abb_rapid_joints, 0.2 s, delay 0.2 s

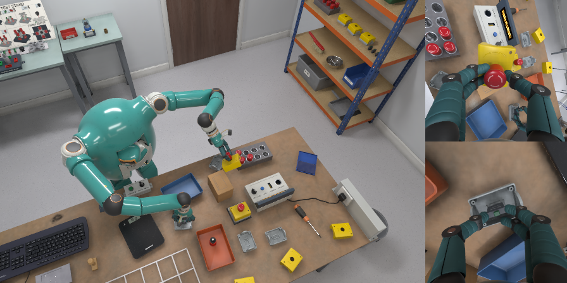R joints 100 25 -95 73 -82 72 31, 494 -4 47, -5 -5 -100, -81 -58 7, 22, tips 0 -21 145, 12 22 147, -12 15 145. L joints 48 75 -12 130 -118 99 14, 470 331 268, 57 12 -81, 68 -63 38, 23, tips 0 21 145, 12 -19 145, -12 -21 146. Torso joints 467. Base. Camera 1026 -319 1564, -42 41 -81, 69 72 1
T_ROB_R: MoveAbsJ [99.7,25.4,-95.0,72.6,-82.2,72.3,30.7], vmax, fine, tool0;
T_ROB_R: g_MoveTo 22.1;
T_ROB_R: Set_thumb [0.0,-20.7,144.8];
T_ROB_R: Set_index [11.5,22.2,147.0];
T_ROB_R: Set_middle [-11.5,14.9,144.8];
T_ROB_L: MoveAbsJ [47.7,74.9,-12.3,130.1,-118.4,99.4,14.0], vmax, fine, tool0;
T_ROB_L: g_MoveTo 23.3;
T_ROB_L: Set_thumb [0.0,20.8,144.7];
T_ROB_L: Set_index [11.5,-18.7,145.1];
T_ROB_L: Set_middle [-11.5,-20.5,145.7];
Set_torso [467.1];
Set_base [0.0,0.0,0.0];

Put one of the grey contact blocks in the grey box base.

T_ROB_R: MoveAbsJ [99.1,24.9,-95.0,71.7,-81.8,72.5,30.1], vmax, fine, tool0;
T_ROB_R: g_MoveTo 7.2;
T_ROB_R: Set_thumb [0.0,-14.7,143.8];
T_ROB_R: Set_index [11.5,11.3,143.0];
T_ROB_R: Set_middle [-11.5,14.9,144.1];
T_ROB_L: g_MoveTo 7.8;
T_ROB_L: Set_thumb [0.0,-3.6,134.3];
T_ROB_L: Set_index [11.5,0.3,138.0];
T_ROB_L: Set_middle [-11.5,1.4,136.7];
Set_base [-0.1,0.1,0.0];
